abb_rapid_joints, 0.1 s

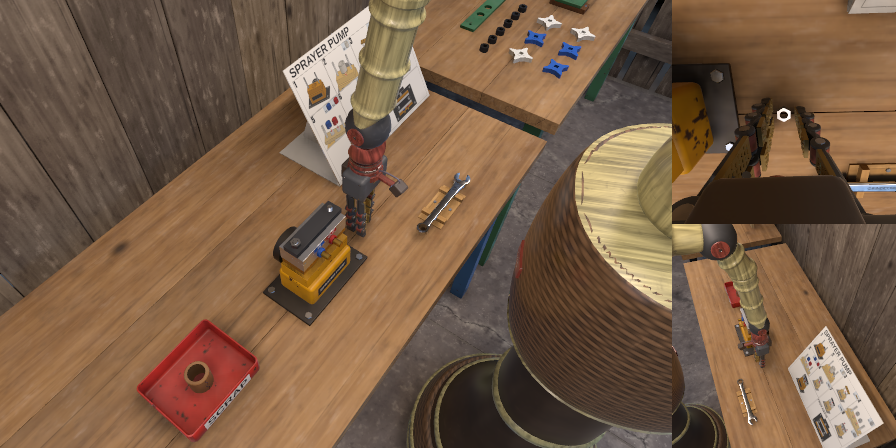R joints 19 46 47 77 2 9 -2, 501 -157 24, 0 0 -100, -32 -95 0, 28. Torso joints 455. Camera 354 503 902, 18 -58 -80, -96 -29 0
MoveAbsJ [18.7,46.5,46.9,77.5,1.6,8.7,-1.7], vmax, fine, tool0;
g_MoveTo 27.6;
Set_torso [454.5];

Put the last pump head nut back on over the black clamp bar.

MoveAbsJ [18.7,46.8,47.0,77.2,1.7,8.4,-1.8], vmax, fine, tool0;
